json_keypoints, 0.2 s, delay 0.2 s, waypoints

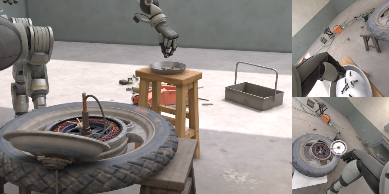R 427 64 646, 0 0 -100, 100 0 0, 81, tips 13 -10 103, 18 89 104, 3 90 105, -11 90 102, -24 88 86. L 433 596 431, 1 -1 -100, -94 -34 0, 0, tips 12 -35 104, 19 -40 105, 5 -40 104, -8 -35 50, -18 -34 46. Camera 1586 -135 713, -83 46 -31, 49 87 0
{"right": {"points": [427.1, 63.9, 766.1, 376.5, 63.9, 646.2, 477.1, 63.9, 646.0], "thumb": [12.5, -10.3, 103.3], "index": [17.8, 89.0, 104.3], "middle": [3.3, 89.6, 105.3], "ring": [-10.6, 89.9, 102.2], "little": [-23.7, 87.8, 85.8]}, "left": {"points": [432.1, 596.7, 550.9, 423.5, 592.7, 430.9, 442.3, 599.4, 431.0], "thumb": [12.2, -35.2, 104.1], "index": [19.4, -40.1, 104.8], "middle": [4.6, -40.5, 104.5], "ring": [-8.1, -34.9, 50.4], "little": [-18.2, -34.4, 45.5]}}

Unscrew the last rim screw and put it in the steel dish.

{"right": {"points": [427.0, 64.2, 765.9, 376.7, 64.2, 645.8, 477.3, 64.2, 645.9]}, "left": {"points": [410.5, 619.5, 532.3, 400.6, 616.5, 412.3, 420.0, 622.0, 412.3], "thumb": [13.1, -43.2, 101.0], "index": [18.4, -38.1, 103.8], "middle": [4.6, -37.4, 103.4], "ring": [-8.1, -35.9, 47.9], "little": [-18.2, -34.4, 44.5]}}
